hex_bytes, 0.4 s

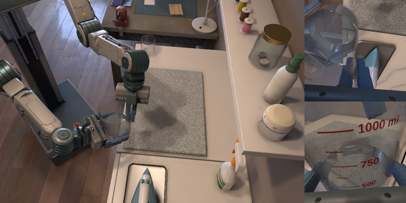R -104 822 495, 82 30 48, 50 1 -86, 110. L -54 742 482, -9 90 -42, 100 7 -7, 7. Camera 929, 3 80 60, 100 -3 0

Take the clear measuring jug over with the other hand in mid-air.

7FB8028008037F57FF59D800800800800800800FF2
